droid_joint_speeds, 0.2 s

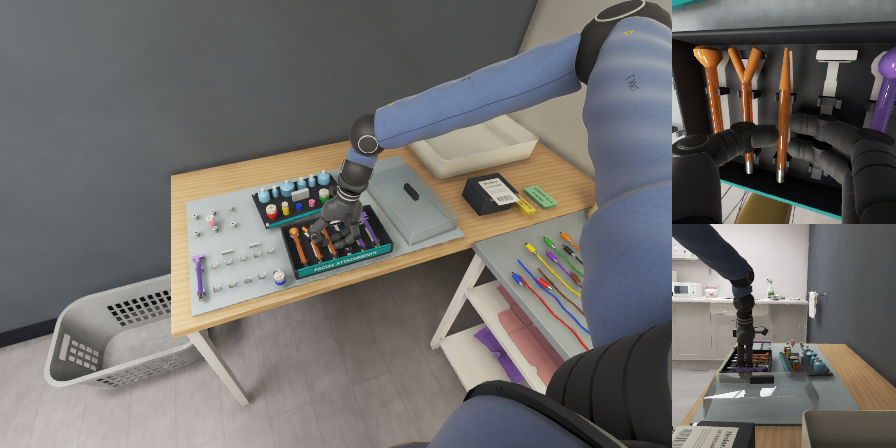R joints 99 49 -125 110 -47 3 -118, 696 -249 26, 3 27 -96, -7 -96 -27, 9, tips 0 -17 158, 15 14 160, -15 15 160. Torso joints 697. Camera 131 -37 753, 63 -26 -73, -38 -93 0

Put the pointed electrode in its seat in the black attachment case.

[0.00, 0.00, 0.00, 0.00, 0.00, 0.00, 0.00, 0.90, 0.000, -0.007, 0.000, 0.000, 0.006, 0.001, 0.000, 0.006, 0.001, 0.000]
